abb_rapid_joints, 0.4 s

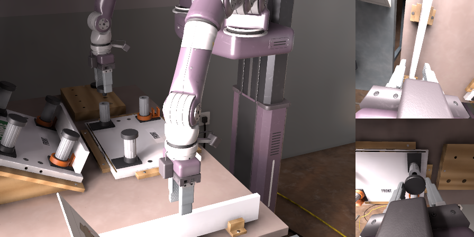R joints -9 26 58 75 0 22 -2, 416 -133 166, -1 0 -100, 19 -98 0, 50. L joints 44 84 -11 72 0 36 -44, 429 540 114, 0 0 -100, 0 -100 0, 43. Torso joints 880. Base. Camera 772 1274 671, -38 -83 -40, -91 41 1
T_ROB_R: MoveAbsJ [-8.8,25.5,58.0,75.3,-0.2,21.6,-2.0], vmax, fine, tool0;
T_ROB_R: g_MoveTo 50.4;
T_ROB_L: MoveAbsJ [43.7,83.6,-11.5,71.9,0.3,35.8,-44.2], vmax, fine, tool0;
T_ROB_L: g_MoveTo 43.5;
Set_torso [880.3];
Set_base [0.0,0.0,0.0];

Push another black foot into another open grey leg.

T_ROB_R: MoveAbsJ [-8.8,30.9,57.7,71.5,-0.2,20.2,-1.9], vmax, fine, tool0;
T_ROB_R: g_MoveTo 40.5;
Set_base [-0.1,0.0,0.0];
